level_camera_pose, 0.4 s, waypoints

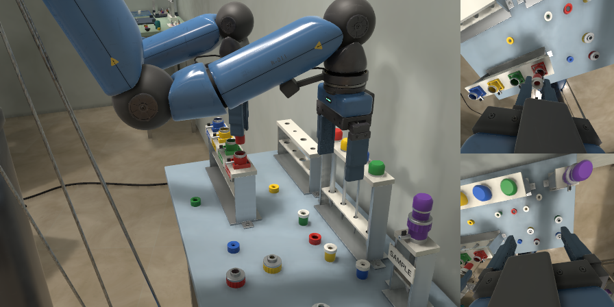R 169 336 672, 0 100 0, 24 0 -97, 94. L 4 363 899, 1 100 0, -31 0 -95, 24. Base. Camera 584, -2 43 90, 100 4 0
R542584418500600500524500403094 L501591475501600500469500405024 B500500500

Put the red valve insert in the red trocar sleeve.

L501593473501600500463501407000
